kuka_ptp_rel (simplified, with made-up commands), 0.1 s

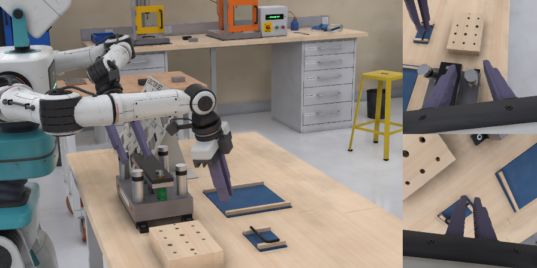R joints 98 63 -98 79 -81 73 48, 565 -407 110, 25 17 -95, 52 81 28, 14. L joints 101 -11 -91 94 70 -55 -130, 357 -290 186, 27 -61 -75, -91 -41 0, 54. Torso joints 375. Base. Camera 307 -1744 636, 14 95 -27, 99 -16 -3

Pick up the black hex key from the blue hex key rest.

R: PTP_REL {A1 -0.47, A2 0.56, A3 -0.01, A4 0.39, A5 -0.79, A6 -1.86, A7 3.99}
